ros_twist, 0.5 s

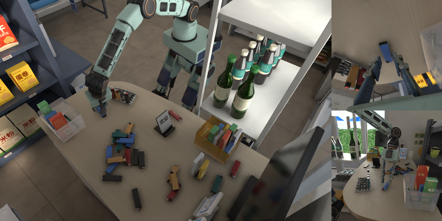R 642 45 44, -5 -39 -92, 99 -11 -1, 34. Base. Camera 874 769 866, -43 -47 -77, -74 67 0

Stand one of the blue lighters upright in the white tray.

twist: {linear: {x: -0.008, y: -0.069, z: 0.002}, angular: {x: 1.50, y: -0.19, z: -0.03}}
gripper: {position: 0.034}
cmd_vel: {linear: {x: 0.000, y: 0.000}, angular: {z: 0.000}}
